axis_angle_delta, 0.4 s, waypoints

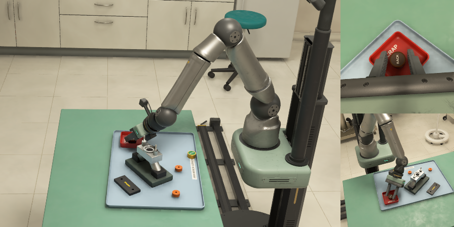R 555 33 33, 49 -53 -69, -73 -68 0, 39. Camera 662 1833 1106, -12 -87 -47, -99 10 6

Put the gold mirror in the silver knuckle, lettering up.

position: -2.5 1.1 5.3; rotation: 0.60 0.59 0.54 6.6; gripper: 4.2
